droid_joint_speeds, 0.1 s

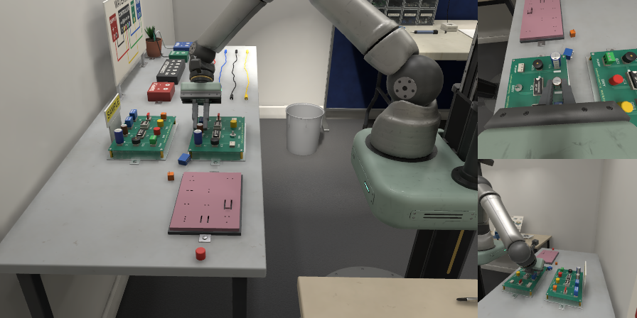R joints 39 50 12 88 30 70 -137, 540 -143 57, -1 70 -71, 100 1 0, 16. Torso joints 448. Base. Camera 409 906 559, 2 -87 -50, -100 -2 0

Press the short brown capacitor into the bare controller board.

[0.00, 0.00, 0.00, 0.00, 0.00, 0.00, 0.00, 1.00, 0.000, 0.000, 0.000, 0.00]
